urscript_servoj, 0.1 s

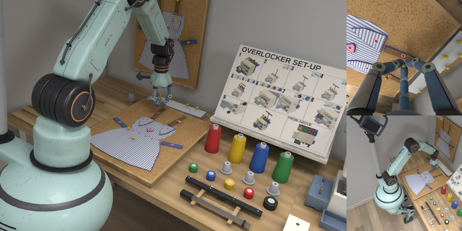R joints -3 33 98 -2 40 6, 505 28 54, 2 -1 -100, 100 -3 2, 6, tips 0 -10 146, 9 5 146, -11 6 146. Torso joints 262. Base. Camera -525 -574 668, 78 40 -49, 50 -86 9
servoj([-0.0597, 0.5702, 1.7064, -0.0339, 0.6966, 0.1108])
rq_move(244)
set_thumb([0.000, -0.010, 0.146])
set_index([0.009, 0.005, 0.146])
set_middle([-0.011, 0.006, 0.146])
set_torso([0.262])
set_base([0.000, 0.000, 0.0000])

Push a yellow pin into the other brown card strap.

servoj([-0.0599, 0.5669, 1.7148, -0.0334, 0.6975, 0.1112])
rq_move(255)
set_thumb([0.000, -0.004, 0.142])
set_index([0.000, 0.000, 0.141])
set_middle([-0.001, 0.002, 0.141])
